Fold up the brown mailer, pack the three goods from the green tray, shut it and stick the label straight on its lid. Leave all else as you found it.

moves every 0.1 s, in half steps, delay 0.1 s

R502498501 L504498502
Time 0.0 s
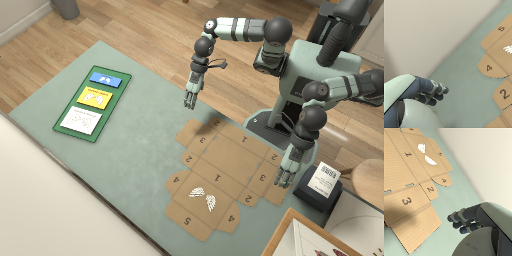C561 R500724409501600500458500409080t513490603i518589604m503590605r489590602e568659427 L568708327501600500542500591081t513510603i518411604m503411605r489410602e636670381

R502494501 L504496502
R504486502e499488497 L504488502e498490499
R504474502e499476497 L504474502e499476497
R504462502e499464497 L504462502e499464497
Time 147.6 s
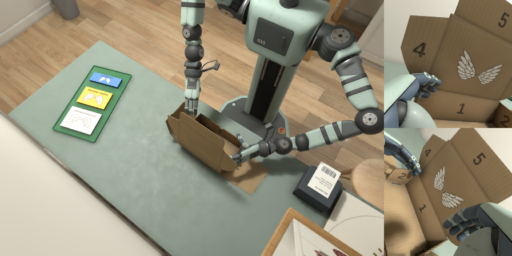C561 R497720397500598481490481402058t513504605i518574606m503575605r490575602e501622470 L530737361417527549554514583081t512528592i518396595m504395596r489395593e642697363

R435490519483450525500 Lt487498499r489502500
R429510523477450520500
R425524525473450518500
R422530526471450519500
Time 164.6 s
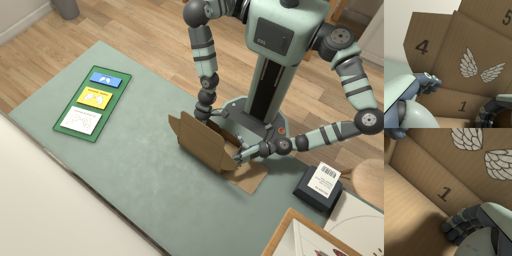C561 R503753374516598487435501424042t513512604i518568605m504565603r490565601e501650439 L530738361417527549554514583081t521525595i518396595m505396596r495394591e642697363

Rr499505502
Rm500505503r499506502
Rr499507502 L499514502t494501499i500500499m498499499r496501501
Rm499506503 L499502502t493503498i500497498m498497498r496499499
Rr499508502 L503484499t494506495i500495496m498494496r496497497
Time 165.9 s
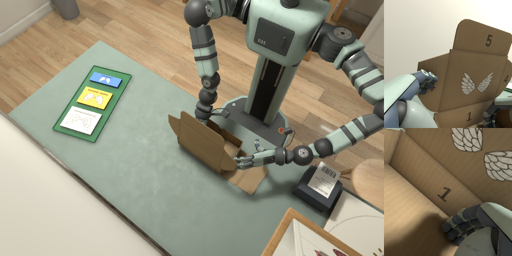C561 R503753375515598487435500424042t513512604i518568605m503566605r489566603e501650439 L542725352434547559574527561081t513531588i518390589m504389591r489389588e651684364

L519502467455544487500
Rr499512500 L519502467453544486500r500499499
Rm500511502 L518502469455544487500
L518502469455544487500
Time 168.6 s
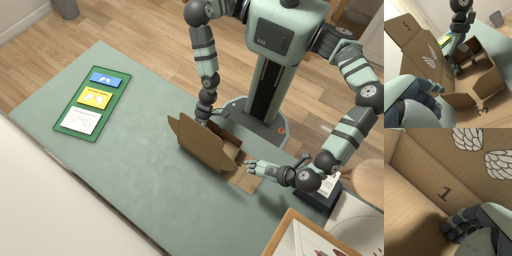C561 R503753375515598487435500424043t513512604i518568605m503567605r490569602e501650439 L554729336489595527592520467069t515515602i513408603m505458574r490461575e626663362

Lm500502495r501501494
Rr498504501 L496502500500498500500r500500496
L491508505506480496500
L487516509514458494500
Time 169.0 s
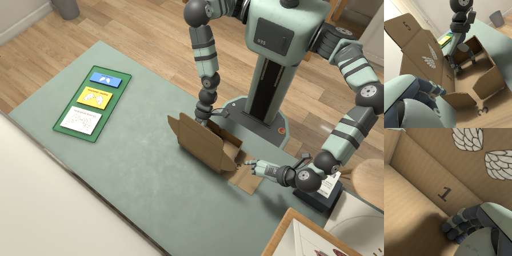C561 R503753375515598487435500424043t513512604i518568605m503567605r489569602e501650439 L554729336488595527592521467062t513511603i513411604m505463563r492466557e626663362

Rm501519502 L483520512516446495500e546506502
L482520513516444495500e545504504
Rr499503501 L484520514517446493500e536504504
L481520515517446493500
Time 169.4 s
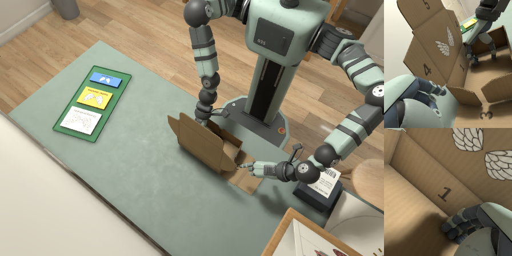C561 R503753374515598487435500424044t513512604i518568605m504568605r489569602e501650439 L551732338482593532598518503061t513511603i513411604m505464562r491466556e634664362

Rr499503501 L482520513517446493500
L482520513517444493500
Rm499515502r499503501 L484520514517444493500
Rm499515503 L484522514516446495500
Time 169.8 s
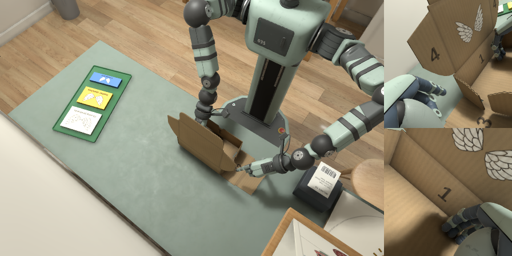C561 R503753374515598487435500424044t513512604i518568605m504570605r489569602e501650439 L548736342473590535589509544061t513511603i513411604m505464562r491466556e639664363

Rm499514503 L478532518514454494500
Rr499502501 L473544522512466495500
Rm499513502 L462546528506480496500
Rm499513502 L451542536
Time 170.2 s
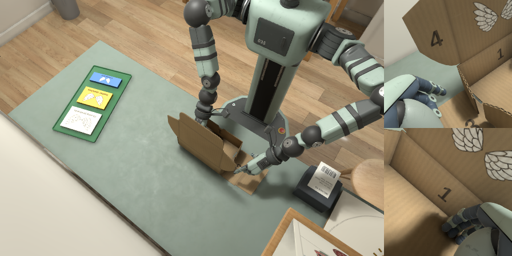C561 R503753374515598487435500424044t513512604i518568605m504570605r489569603e501650439 L544742346466587534570499572061t513511603i513411604m505464562r491466556e636665362

Rm499513503r500502500 L447528540
Rm499512503 L444516541
L442510540
L445510540e452512498
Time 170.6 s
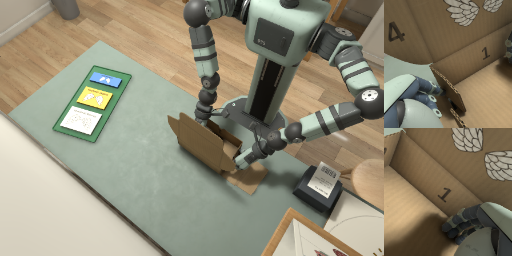C561 R503753374515598487435500424044t513512604i518568605m504569605r489569602e501650439 L534748354465587533567499574062t511511603i512410604m505464562r491466556e625667361

Rm499512503 L459508529t505500500
Rr500501500 L479504512
Rm498512503 L494502504t503501500
L503502504
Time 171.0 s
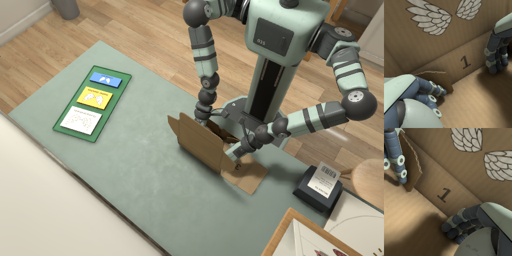C561 R503753374516598486435500424044t513512604i518568605m504568605r489569602e501650439 L526750360465587534567498574060t513510603i513411604m505464562r491466556e618669361

L505502507t502501500
Rr500499500 L507500504
L524494483t500502499
L545488460
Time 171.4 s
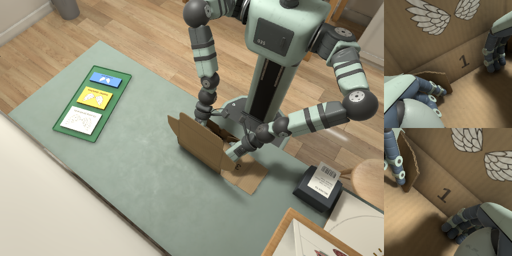C561 R503753374516598486435500424044t513512604i518568605m503568605r489570602e501650439 L527750361465587534567499574058t515507604i513411604m505464562r491466556e619669361

L561478443t498504499
L564474442t498504499
Rr501499500 L542480460t499501500
L513494487t499499500
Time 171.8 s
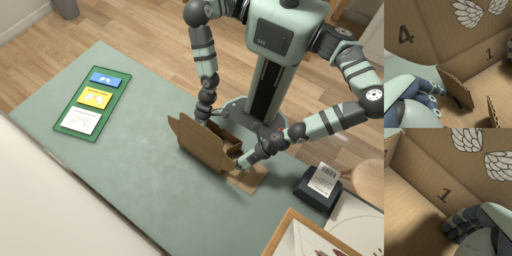C561 R503753374516598486435500424044t513512604i518568605m503568605r489569602e501650439 L539746351465587534567499574062t513512603i513411604m505464562r491466556e631666361

Rr500499500
hold
Rm498511502
hold
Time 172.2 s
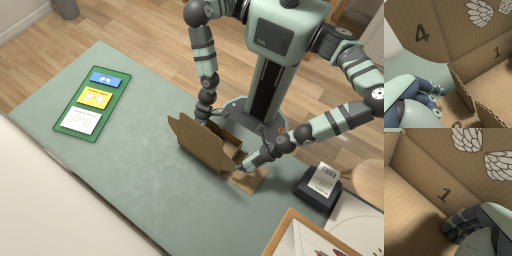C561 R503753374516598486435500424044t513512604i518568605m503568605r490568602e501650439 L541745349465587534567498574061t513510603i513411604m505464562r491466556e633666361

hold
R500528509502498496500 L512494488491520500500t500492502i500502501
R500528509497498501500m499511503 L529490477483542498500t500490499i500505502
R500530509496500503500 L536488473481552497500t500487494i500508501
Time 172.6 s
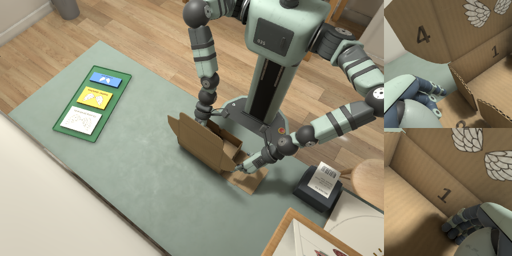C561 R503753374515598484436497423044t513512604i518568605m503568605r489568602e501650439 L543744347468589533574502567057t513507604i513412604m505464562r491466556e634666362

R501530507496500503500e493524492 L536488473480552499500t500488488i499510495
R499530506499500502500t499499501 L533488474480552499500t500491488i499510490
Rt499498501m499509502 L533490474481552497500t500497494i500510487
Rm499507501 L530492475480552499500t500498497i500503494
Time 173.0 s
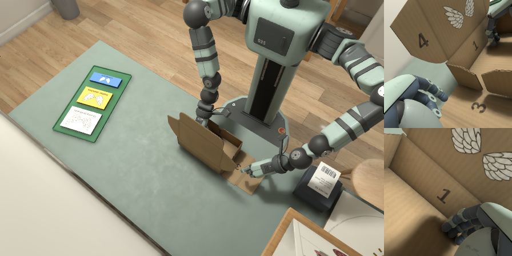C561 R503753374511597481436492424044t513512603i518568605m503571607r489568602e501651438 L551741341481594529594509533035t512492593i512426598m505464562r491466556e637664362

Rt499498502m499506501 L525496477479552501500i500502496
Rm499505501 L515504483481550506500t501494499i501504501m500500499r500500499
Rt499497502 L505512489482550509500t501500500i500501499m501500500
Rm500502500 L503516490483550512500t500497500i500503499
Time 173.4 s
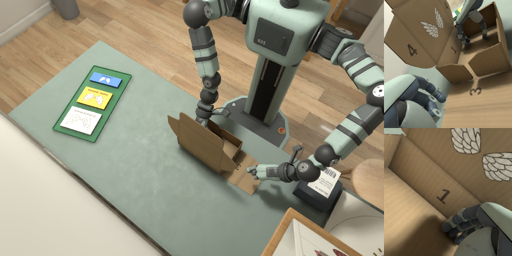C561 R503753374512597481436493424046t513512605i518568605m503573607r489568602e501650439 L556741337487597521599514494029t513489591i513431594m505464562r491466555e634663362

Rt499503500i500497500m501499499 L501514489482552513500t500492499i501509497m500500498r500500498
Rt500511499i500494500m501495498 L501516489482552513500t499500500i500499500m499500500r500500501
Rt501520496i500489499m501492498 L500514491483546512500t500504499i500497499m500500501r500500501
Rt501524495i500489498m500491498 L498510495490528506500t500506500
